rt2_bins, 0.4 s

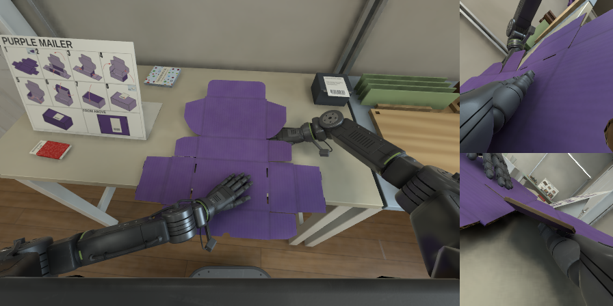R 534 -160 790, 2 33 -95, 8 94 33, 25, tips 47 87 62, 22 120 82, 4 129 86, -15 122 82, -34 105 70. L 345 -6 781, 24 -25 -94, -64 68 -35, 29, tips 47 -87 62, 21 -123 78, 3 -134 79, -16 -126 76, -34 -105 69. Base. Head 0 55. Camera 123 -1 1375, 57 0 -82, 0 -100 0

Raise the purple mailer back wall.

0 130 131 129 128 128 128 175 128 128 128 128 128 128 128 128 127 128 128 128 128 128 128 128 128 128 128 128 128 213 128 128 128 128 128 128 129 129 128 129 130 129 128 129 128 128 128 128 128 128
